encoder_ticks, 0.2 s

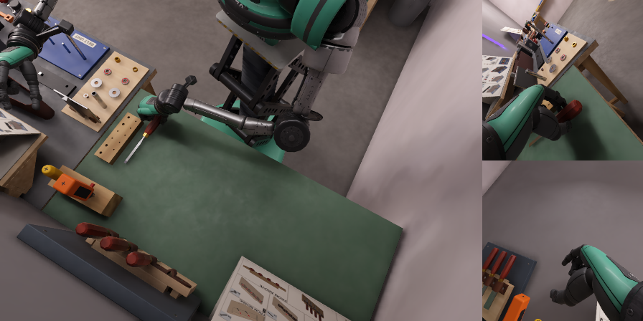R joints 69 54 -74 83 22 24 68, 640 -141 1167, 50 73 -45, 45 23 87, 37, tips 15 12 124, 15 82 125, 6 44 74, -10 40 66, -21 39 60. L joints 38 21 -66 98 -140 56 165, 401 -87 852, 17 4 -98, -24 97 0, 22, tips 15 -27 124, 24 -64 126, 7 -65 125, -10 -40 64, -21 -39 58. Torso joints 342. Base. Camera 545 414 1732, -26 -21 -94, -70 71 4
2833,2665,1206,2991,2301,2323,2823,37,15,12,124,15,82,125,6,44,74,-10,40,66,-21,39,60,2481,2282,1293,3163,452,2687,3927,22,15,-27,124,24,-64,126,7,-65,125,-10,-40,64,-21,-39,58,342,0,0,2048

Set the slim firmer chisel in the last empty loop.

2833,2665,1206,2991,2301,2323,2823,36,15,11,124,15,83,125,6,44,74,-10,40,66,-21,38,59,2499,2283,1312,3201,464,2740,3948,7,16,-41,121,23,-57,123,6,-59,123,-10,-40,61,-21,-39,57,342,0,0,2048
